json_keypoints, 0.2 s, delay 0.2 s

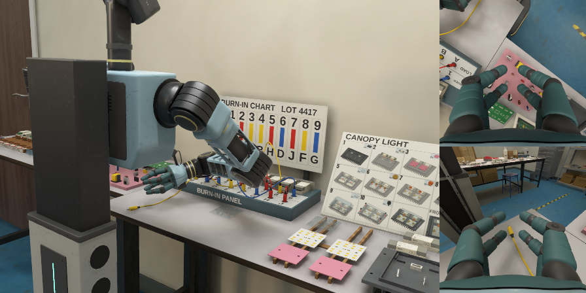R 251 103 82, -78 55 -29, 58 82 0, 21, tips 19 -18 131, 19 19 131, -19 18 131, -19 -19 131. L 361 350 234, -17 -12 -98, -58 82 0, 16, tips 19 16 131, 19 -16 131, -19 -17 131, -19 16 131. Base. Camera -656 -821 504, 80 56 -22, 58 -81 3
{"right": {"points": [345.1, 37.3, 116.6, 239.3, 86.8, 82.2, 262.8, 120.1, 82.1], "thumb": [18.6, -18.4, 131.3], "index": [18.6, 18.6, 131.4], "middle": [-18.6, 18.1, 131.5], "ring": [-18.6, -18.7, 131.2]}, "left": {"points": [382.3, 364.3, 351.1, 351.0, 364.5, 233.9, 371.8, 334.9, 233.9], "thumb": [18.5, 15.9, 131.0], "index": [18.6, -16.4, 131.0], "middle": [-18.6, -16.5, 130.9], "ring": [-18.6, 16.0, 130.9]}, "base": [0.0, 0.0, 0.000]}

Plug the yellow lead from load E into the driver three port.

{"right": {"points": [331.4, 45.1, 76.3, 224.8, 96.8, 48.6, 248.4, 129.7, 48.8]}, "left": {"points": [382.2, 365.3, 350.9, 350.6, 365.3, 233.7, 371.5, 335.7, 233.7], "thumb": [18.5, 16.4, 131.2], "ring": [-18.6, 16.5, 130.6]}, "base": [0.0, 0.2, 0.000]}
